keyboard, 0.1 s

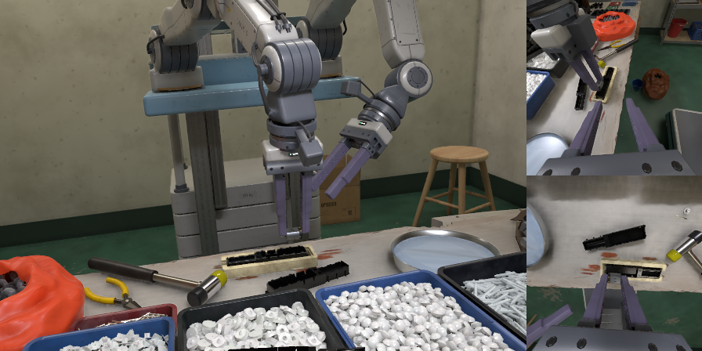R 28 262 620, -3 99 16, -99 0 -13, 24. L 86 229 699, -68 65 -34, -45 0 89, 44. Camera 1048, -2 28 96, 100 7 0

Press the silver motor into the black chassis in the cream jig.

R> f1 s1 q1 x24 L> d3 r2 w5
